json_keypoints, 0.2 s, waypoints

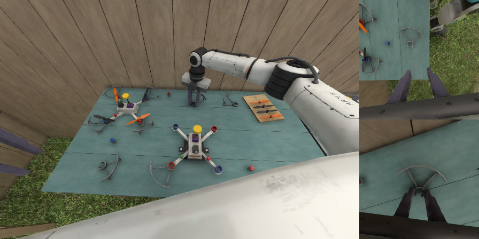R 592 -201 24, 0 0 -100, -66 -75 0, 32. L 331 350 200, 0 0 -100, -99 14 0, 45. Base. Camera 142 -17 517, 58 -14 -80, -23 -97 0
{"right": {"points": [592.2, -200.8, 143.9, 609.4, -181.8, 23.9, 575.2, -220.4, 23.9]}, "left": {"points": [331.4, 349.7, 319.6, 299.0, 354.5, 199.7, 362.9, 345.4, 199.5]}, "base": [0.0, 0.0, 0.000]}

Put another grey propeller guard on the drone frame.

{"right": {"points": [567.5, -205.3, 171.9, 582.1, -190.8, 51.9, 553.2, -220.2, 51.9]}, "left": {"points": [331.0, 349.7, 319.8, 298.6, 354.5, 199.9, 362.6, 345.5, 199.7]}, "base": [-0.1, 0.0, 0.000]}
